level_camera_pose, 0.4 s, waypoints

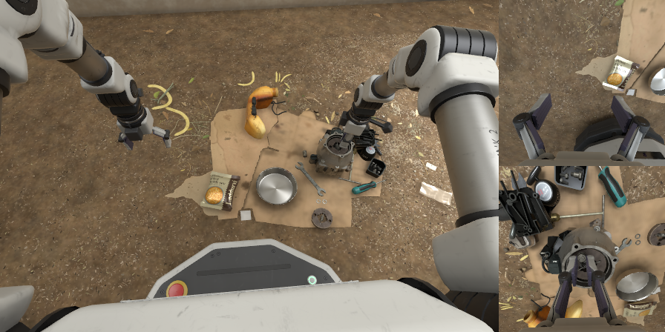R 333 751 521, 0 100 0, -33 0 -94, 14. L -287 629 421, 0 100 0, 100 0 8, 96. Camera 900, 0 87 49, 100 0 0
R583688380500600500467500406014 L428657355500600500600500508096

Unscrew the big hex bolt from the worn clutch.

R584688379500600500547500412009
